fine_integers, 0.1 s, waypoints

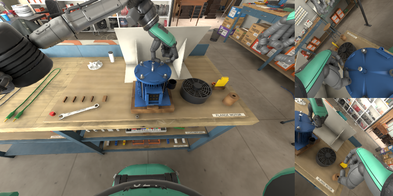R 376 -331 277, 1 1 -100, 98 17 1, 11, tips 17 29 106, 17 66 108, 6 43 74, -10 41 66, -21 39 60. L 514 -80 183, 3 0 -100, 22 98 0, 9, tips 21 -30 107, 18 -65 107, 7 -42 71, -10 -40 64, -21 -39 56. Base. Head -2 43. Camera 142 -3 411, 63 -2 -78, -3 -100 0
37610,-33101,27703,20190,24063,115,1055,1742,2878,10626,1750,6556,10800,607,4310,7410,-971,4076,6566,-2112,3897,5966,51432,-8046,18330,3377,30976,-20,880,2140,-2972,10693,1754,-6500,10722,671,-4203,7111,-962,-3984,6437,-2140,-3928,5609,0,0,0,-337,7486

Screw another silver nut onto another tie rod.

37771,-33083,27644,20121,24136,-2,1079,1736,2861,10630,1744,6537,10788,602,4347,7383,-974,4074,6546,-2085,3901,5973,51677,-7952,18091,-432,31299,-24,1840,1558,-2015,10872,1726,-6616,10733,570,-4387,7478,-971,-4004,6557,-2151,-3946,5759,16,0,0,-334,7488
